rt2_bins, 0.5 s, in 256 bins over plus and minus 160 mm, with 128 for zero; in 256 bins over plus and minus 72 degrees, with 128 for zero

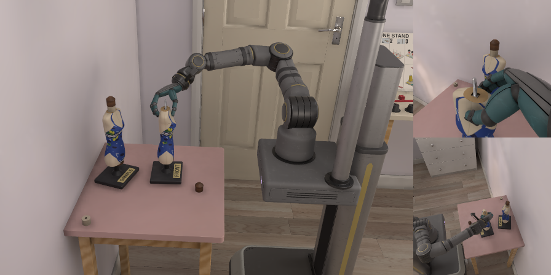R 508 7 984, -5 71 -70, 100 10 2, 35, tips 14 13 104, 20 60 105, 5 61 105. Base. Camera 343 1286 1627, 1 -87 -50, -100 -3 3

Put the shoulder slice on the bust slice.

0 128 128 130 128 128 130 126 127 112 130 129 139 130 128 137 130 128 128 128
